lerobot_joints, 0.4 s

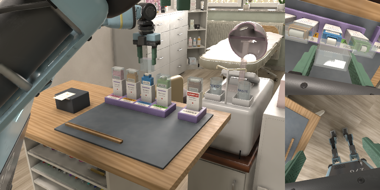R joints 154 -2 -83 55 -57 115 -112, 431 33 506, 0 0 -100, 0 -100 0, 110. L joints -39 117 54 45 106 -92 27, 492 672 228, 0 -1 -100, 74 -67 0, 58. Torso joints 437. Base. Camera 288 -479 534, 14 92 -37, 99 -17 -4
{"right_j1.pos": 153.5, "right_j2.pos": -2.2, "right_j3.pos": -82.9, "right_j4.pos": 55.4, "right_j5.pos": -57.1, "right_j6.pos": 115.0, "right_j7.pos": -112.2, "right_grip.pos": 100, "left_j1.pos": -38.6, "left_j2.pos": 117.4, "left_j3.pos": 54.1, "left_j4.pos": 45.3, "left_j5.pos": 106.5, "left_j6.pos": -91.8, "left_j7.pos": 26.6, "left_grip.pos": 52, "t1.pos": 437.0, "forward.pos": 0.0, "left.pos": 0.0, "turn_left.pos": 0.0}

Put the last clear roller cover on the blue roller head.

{"right_j1.pos": 153.5, "right_j2.pos": -2.3, "right_j3.pos": -82.9, "right_j4.pos": 55.3, "right_j5.pos": -57.1, "right_j6.pos": 115.0, "right_j7.pos": -112.3, "right_grip.pos": 100, "left_j1.pos": -39.4, "left_j2.pos": 117.9, "left_j3.pos": 54.1, "left_j4.pos": 43.6, "left_j5.pos": 106.6, "left_j6.pos": -91.3, "left_j7.pos": 24.4, "left_grip.pos": 51, "t1.pos": 437.0, "forward.pos": 0.0, "left.pos": 0.0, "turn_left.pos": 0.0}
